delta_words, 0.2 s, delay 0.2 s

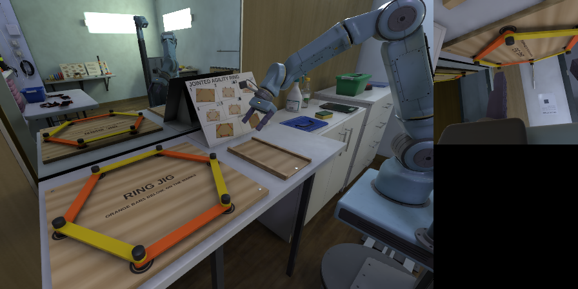R 98 246 686, -63 72 -31, 45 0 -90, 72. Base. Camera 399, -1 44 90, 100 3 0

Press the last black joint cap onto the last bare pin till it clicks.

R right 40 up 8 away 16 tipaway 0
